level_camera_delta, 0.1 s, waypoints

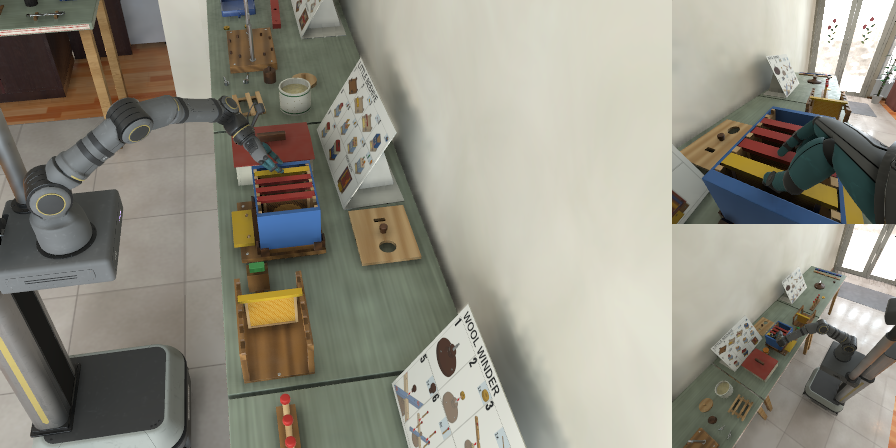R -160 1162 1464, 67 73 10, 14 0 -99, 17, tips 13 18 105, 13 57 106, 6 37 54. Base. Camera 1350, 0 69 73, 100 0 0

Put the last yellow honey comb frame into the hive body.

R499487419500500500496t500503500i500501500m500499506
